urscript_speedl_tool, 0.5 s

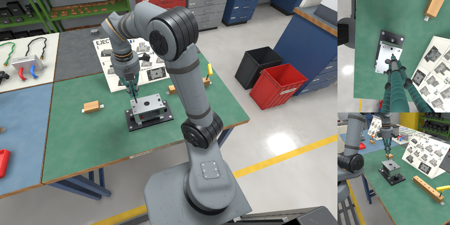R -163 549 493, -1 100 1, -98 -1 21, 12. Base. Camera 748, 0 82 57, 100 0 0

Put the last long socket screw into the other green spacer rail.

speedl(in_tool([0.024, 0.012, 0.001, -0.04, 0.04, 0.00]), a=5)
rq_move(241)
set_base([0.000, 0.000, 0.000])
